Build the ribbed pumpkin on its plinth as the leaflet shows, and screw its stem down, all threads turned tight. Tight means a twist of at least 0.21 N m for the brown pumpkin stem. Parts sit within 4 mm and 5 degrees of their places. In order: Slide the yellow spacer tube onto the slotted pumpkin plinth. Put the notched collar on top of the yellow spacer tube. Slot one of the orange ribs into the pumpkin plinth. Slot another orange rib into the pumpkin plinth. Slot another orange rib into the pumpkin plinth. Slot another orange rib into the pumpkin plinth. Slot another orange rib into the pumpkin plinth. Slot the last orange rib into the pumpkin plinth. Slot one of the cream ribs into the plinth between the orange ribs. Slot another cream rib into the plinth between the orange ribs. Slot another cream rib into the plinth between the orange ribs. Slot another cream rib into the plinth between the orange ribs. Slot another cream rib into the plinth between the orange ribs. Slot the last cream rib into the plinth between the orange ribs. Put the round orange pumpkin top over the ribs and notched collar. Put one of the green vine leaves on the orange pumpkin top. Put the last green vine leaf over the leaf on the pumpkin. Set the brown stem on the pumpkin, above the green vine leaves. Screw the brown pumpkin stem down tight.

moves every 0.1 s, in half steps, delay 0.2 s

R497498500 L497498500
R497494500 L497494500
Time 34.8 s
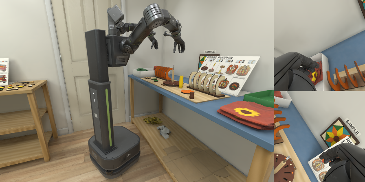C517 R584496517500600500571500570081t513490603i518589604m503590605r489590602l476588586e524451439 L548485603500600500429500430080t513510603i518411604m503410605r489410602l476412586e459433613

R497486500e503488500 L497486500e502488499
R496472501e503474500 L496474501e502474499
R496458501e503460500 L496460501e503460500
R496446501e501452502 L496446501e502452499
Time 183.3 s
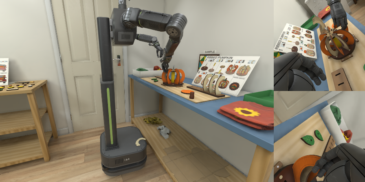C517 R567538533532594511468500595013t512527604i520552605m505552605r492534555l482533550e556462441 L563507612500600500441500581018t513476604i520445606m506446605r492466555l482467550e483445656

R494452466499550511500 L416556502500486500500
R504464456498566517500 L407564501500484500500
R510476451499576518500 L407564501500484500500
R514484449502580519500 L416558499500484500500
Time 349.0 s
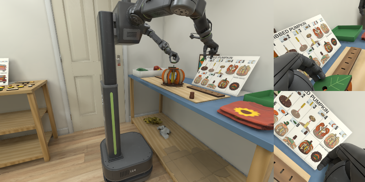C517 R616507457500600500593500536022t512515604i512563605m505537562r492533555l482533550e548449389 L585516540496588453403508522034t511488604i520443605m505439606r491464547l482465543e521436608

L497514500
L498518501
L498518501
L498518501t502487498
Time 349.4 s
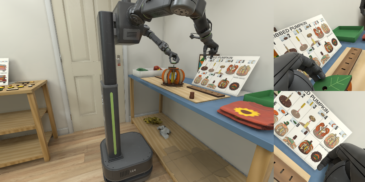C517 R616507457500600500593500536022t512515604i512563605m505537562r492533555l482533550e548449389 L585518540498587452402508520034t511488604i520443605m505439606r491464547l482465543e520439609

L497512502
hold
hold
hold
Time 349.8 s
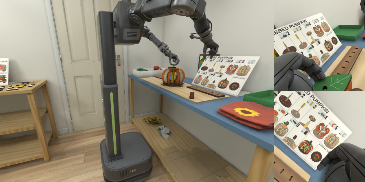C517 R616507457500600500593500536022t512515604i512563605m505537562r492533555l482533550e548449389 L586521540498587451402509520034t513488604i520443605m505439606r491464547l482465543e520443609

hold
Rt500499500i501501501m500500501
Rt500494501i501508502m499500510
Rt500485501i501516501m499508527
Rt500478500i504521499m499533540 Lt499486498i499504499
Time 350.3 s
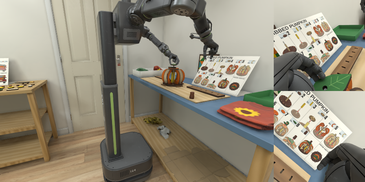C517 R616507457500600500593500536023t512515604i513564605m505537563r492533555l482533550e548449389 L586521540498587451402509520036t513489604i520442605m505439606r491464547l482465543e520443610

Rt500480498i504517498m500552532
Ri503510498m501539517
Ri504505499m501524502
Rm501510499
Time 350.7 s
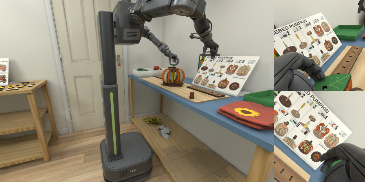C517 R616507457500600500593500536074t512493604i516586605m504574605r492533555l482533550e548449389 L586521540498587451402509520037t513490604i520442605m505438606r491464547l482465543e520443610

hold
hold
Rt500508501i500494501m500494500 L497506500502500499500
Rt500514501i500488501m500487500 L497514500500500497500
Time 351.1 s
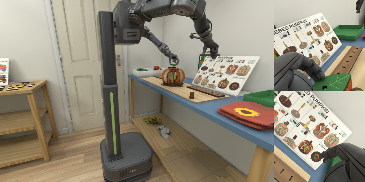C517 R616507457500600500593500536081t512490603i520589604m505589605r492533555l482533550e548449389 L586521540498587451402509520037t513490604i520442605m505438606r491464547l482465543e520443609

Rt500515501i500486501m500487501 L497518500502500496500
Rt500512500i500488500m500488500 L497518502t499488499i499503500m501508498
Rt500502500i500494500m500492500 L497514502500502497500t500496500i500501500m500503499
Rt501511499i500495500m500494499r500500499l501500499 L496510501t500501500i500499500m500499500
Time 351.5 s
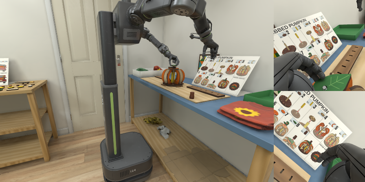C517 R616507457500600500593500536061t512504605i520576606m505577605r492533555l482533550e548449389 L586524540499588452403510520037t512490604i520442605m505438606r491464547l482465543e520446610

Rt500503500i500499500m500498500r500501500l501500500 Lt500501500i500498500
Ri500499500m500499500 Lt500502500i500497500m500498500
Rt501516498i500490499m500490499r500500499l500500499 L493502501t500503500i500497500m500498500
Rt500501500i500498500m500498500r500500501l499500500 L490502500t500506500i500492500m500493500r500501501l500501501
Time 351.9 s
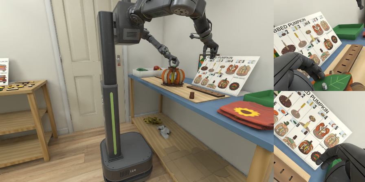C517 R616507457500600500593500536047t513511604i520571606m505571605r492534555l482533550e548449389 L586525540499588452403510521040t513491604i519441605m505436606r491464547l482465543e519448610

Rt500507499i500496500m500496500r500499500l500500499 Lt499511500i500487500m500489499r500501504l500500502
R496500501t499492501i500502501m500503501r500500501l500500501 L491500502t499512499m500491499r500501503l500502504
R490508497500492500500i500501500 L494500502t498508499m500495499r500501506l500501502
R484520492500484500500 L497496502t500499500m500499500l501501504
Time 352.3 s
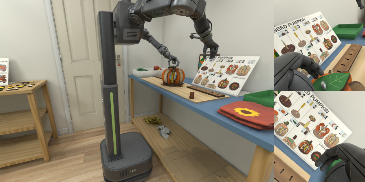C517 R616507457500600500593500536037t513517604i520566605m505566605r492534555l482533549e548449389 L585526540499588452403510521055t513497604i520430605m505428606r491465549l481465544e519448610

R472544484500468500500 L498482501t500495501i500499500l501501503
R460566475500452500500 L496466505502500499500t500495501r500500502l501501503
R451584470500438500500 L485450529506500501500
R443594466500432500500 L473440559510500500500t500498500l500500501
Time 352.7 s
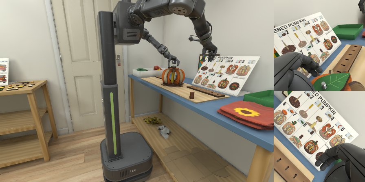C517 R613512455500600500588500547044t512511605i520567605m505568605r492534556l482533550e546449388 L584524540499588452403511521060t513499604i520426605m505425605r491466554l482467549e519448611

R442598464500430500500 L460436589516498501500
R445594465499430498500 L454438604518498501500
R455578472500442497500 L458452596518500501500
R464562477500454497500 L466468580514500502500
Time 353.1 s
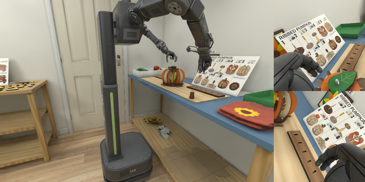C517 R603529449499600500561501579044t512511605i520568605m505568605r492534556l482533550e543449386 L580514551500591458403510521058t513496605i520426605m505425605r491466555l482467550e514435614

R471550482502462499500 L472478568511500501500
R472546484500464500500 L473482564511500501500
R467554480500458500500 L467486579514500502500
R459566476500450500500 L456490600517502502500e403524545
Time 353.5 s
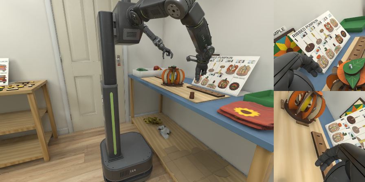C517 R597541445500600500536500593044t512511605i520568605m505568605r492534556l482533550e543452386 L575508566501594466403508521058t513496605i520426605m505425605r491466555l482467550e505422617

R460564478500452500500 L447494617518502501500e380554550
R469548483499464498500 L442496624521502501500e370576545
R483528491499478498500 L441498629521502501500e375578531
R491512495 L442500631521500501500e389572517
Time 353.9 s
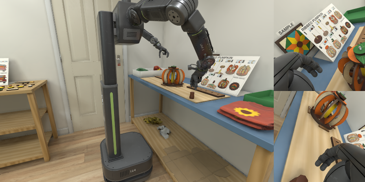C517 R591552441500600501509499600044t512511605i520568605m505568605r492534556l482533550e545457388 L568506584501597476402506521058t513496605i520426605m505425605r491466555l482467550e489425624

L444500630521500501500e404552506
L446500626524500502500
L456500603521500501500
L468498573518500501500
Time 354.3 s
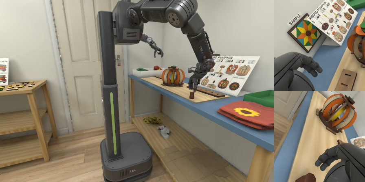C517 R589554440500600500502500600044t512511605i520568605m505568605r492534556l482533550e546459389 L558507608501599489402503522058t513496605i520426605m505425605r491466555l482467550e468438629

L482498542514500502500
hold
hold
L497500500502500499500
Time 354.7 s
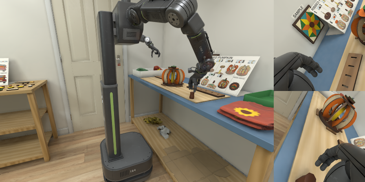C517 R589554440500600500502500600044t512511605i520568605m505568605r492534556l482533550e546459389 L553507620500600499403500522058t513496605i520426605m505425605r491466555l482467550e460441628

hold
hold
hold
hold
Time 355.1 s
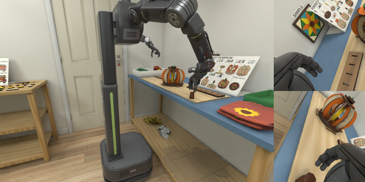C517 R589554440500600500502500600044t512511605i520568605m505568605r492534556l482533550e546459389 L553507621500600500403500522058t513496605i520426605m505425605r491466555l482467550e460441628

L499498498
L500498497
hold
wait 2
R497490512500502500500t501502500m500499500
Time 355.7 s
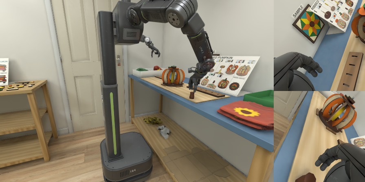C517 R589554440500600500502500600044t512511605i520568605m505568605r492534556l482533550e546459389 L553507620500600500403500522058t513496605i520426605m505425605r491466555l482467550e460441628

R495480529500506500500t501508499i500497500m500496499r500500499l500500499
R490460556500512500500t500502500i500498500m500498500
R487442581500518500500t500507499i500496500m500496499
R486428599500522500500t500497500i501500500m500501500e511474501
R485422608500524500500i500501500m500501500r500500501l500500501
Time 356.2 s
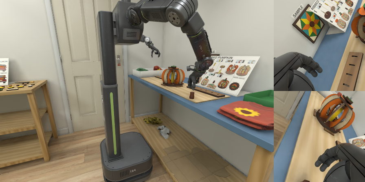C517 R589551445500600500506500600037t513516604i520566605m505565605r492534555l482533550e546458389 L553507620500600500403500522058t513496605i520426605m505425605r491466555l482467550e460441628

R484420613503524500500i500501500
R483420615503524500500
R483422615503526500500
R484424616502526499500
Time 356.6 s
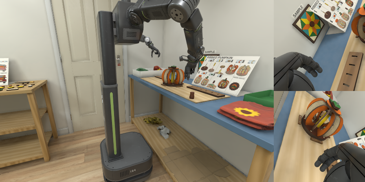C517 R587538463500600499519501598039t513514604i520566605m505566605r492534556l482533550e548454390 L553507621500600500403500522058t513496605i520426605m505425605r491466555l482467550e460441628

R484432619500528500500
R484442623500528500500
R484454629502530499500
R483464632502530499500
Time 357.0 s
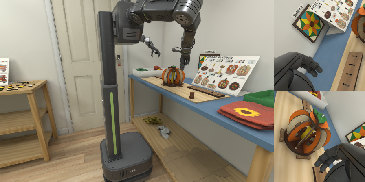C517 R584525484500600499534501594040t513513604i520566605m505566605r492534556l482533550e555457395 L553507621500600500403500522058t513496605i520426605m505425605r491466555l482467550e460441628

R482476633502530499500
R481486636502530499500e557558635
R481492636502530499500e547554646
R481496636502530499500e538544653
